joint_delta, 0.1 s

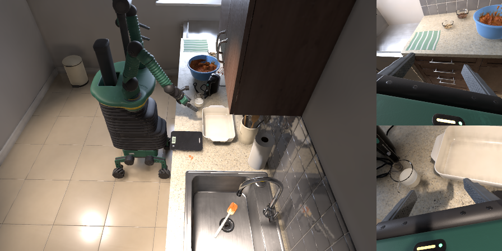R joints 39 12 15 132 75 27 64, 493 -255 1041, 58 26 -77, 41 -91 0, 110. L joints 105 6 -20 127 58 83 19, 101 532 1169, 83 26 -49, 6 -93 -37, 110. Torso joints 675. Base. Camera 458 -1605 2264, 0 68 -73, 100 1 1

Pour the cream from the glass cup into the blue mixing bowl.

R501502499498499502500500 L500497500502499500500500 B499539501
